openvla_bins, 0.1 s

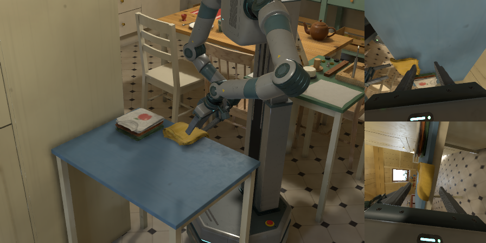R 108 1 2380, -66 50 -56, 11 80 59, 95. L 51 29 2027, -38 59 71, -66 36 -66, 60. Base. Camera 1977, 1 -87 -49

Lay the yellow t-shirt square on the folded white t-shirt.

125 131 125 127 128 129 190 128 128 128 128 128 128 120 128 128 128
